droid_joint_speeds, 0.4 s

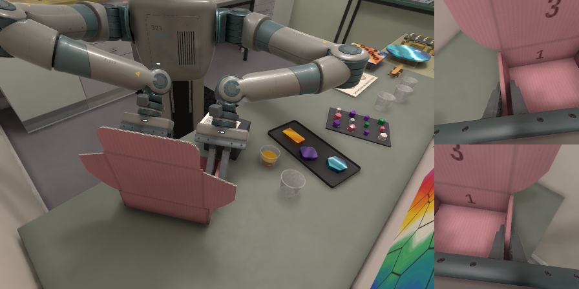R joints 107 17 -116 124 55 -90 129, 616 -82 31, 68 -20 -71, -28 -96 0, 9. L joints 93 40 -97 122 -133 70 -106, 674 116 37, 66 -17 -73, -29 -96 -3, 17. Torso joints 555. Base. Camera 1047 75 550, -73 8 -68, 7 100 5

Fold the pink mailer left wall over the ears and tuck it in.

[0.00, 0.00, 0.00, 0.00, 0.00, 0.00, 0.00, 1.00, 0.00, 0.00, 0.00, -0.01, 0.01, -0.01, -0.01, 0.94, 0.000, 0.000, 0.000, 0.000]
